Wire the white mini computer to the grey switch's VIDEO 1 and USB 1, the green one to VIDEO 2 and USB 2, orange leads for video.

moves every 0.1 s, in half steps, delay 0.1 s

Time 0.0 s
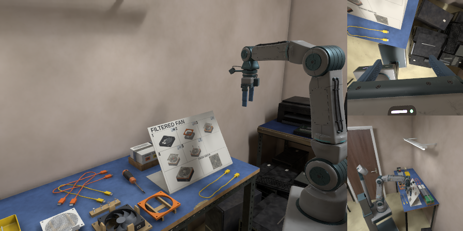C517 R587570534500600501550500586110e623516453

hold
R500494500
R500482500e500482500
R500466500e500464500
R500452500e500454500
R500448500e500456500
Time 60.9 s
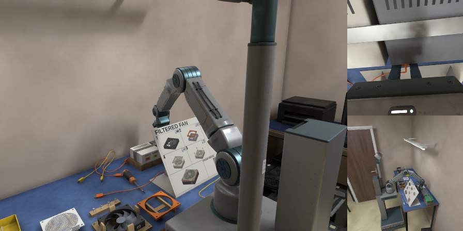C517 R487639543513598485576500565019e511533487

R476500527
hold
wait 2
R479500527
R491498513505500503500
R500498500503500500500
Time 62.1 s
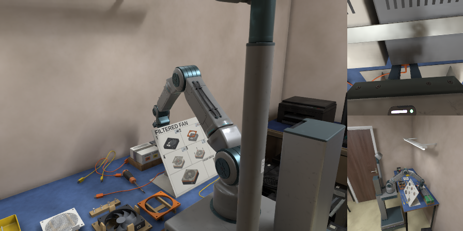C517 R487639543512598486576500565019e511532486

R501500498500500500500
hold
R500496500
R500472497
R495446489
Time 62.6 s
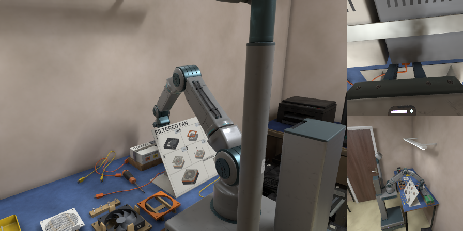C517 R487638543512598486576500565032e512531485

R476442468500496500500
R452456446502488501500
R434476434502480501500
R428490429503474502500
R425500430502468504500
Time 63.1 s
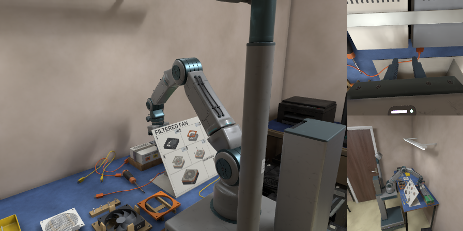C517 R476627531513599488569500572032e509522474

R426502428502464504500
R425500430504462505500
R426500428503462507500
R426500428503460507500
R425500430501458506500
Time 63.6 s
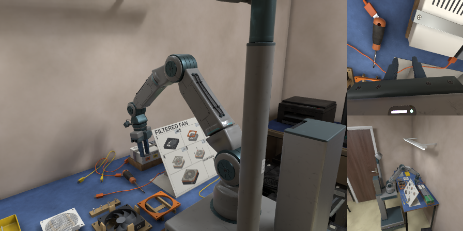C517 R458627514511599495545500589032e504520467

R423500428501458506500
R423500428501458506500
R425500430500458507500
R426500428500460507500
R426500428500462507500
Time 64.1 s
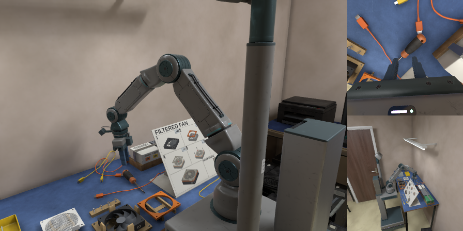C517 R438627495507600499508500600032e498520461

R424500427500462507500
R424504427498464506500
R427508431499468504500
R436520438499474504500
R448532449499480504500
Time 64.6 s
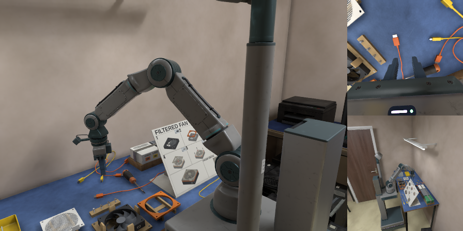C517 R418628476502600501474500597032e489524456

R466532466498488503500
R478524479499496502500
R490514490
hold
hold
